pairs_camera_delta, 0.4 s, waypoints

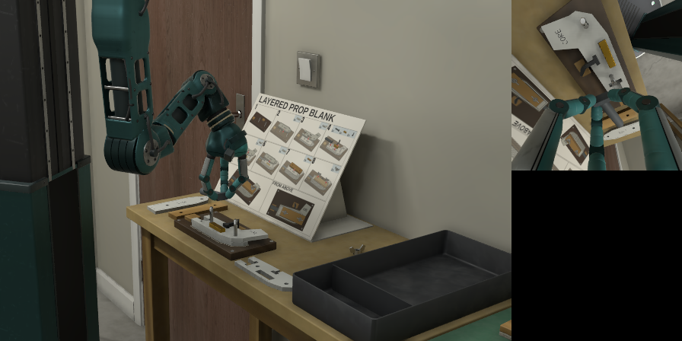R -70 48 1673, -4 94 35, -91 -18 37, 17, tips 0 -10 152, 25 14 153, -11 6 155. Base. Camera 607, 1 -96 -27

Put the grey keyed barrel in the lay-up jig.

position x=-42 y=+34 z=+5 rotation rx=-0.3 ry=+1.4 rz=+1.8 grip=-15 thumb thumb_x=+0 thumb_y=+8 thumb_z=-3 index index_x=-11 index_y=-6 index_z=-4 middle middle_x=+12 middle_y=-7 middle_z=-6 | base forward=+0 left=+0 turn_left=+0.0
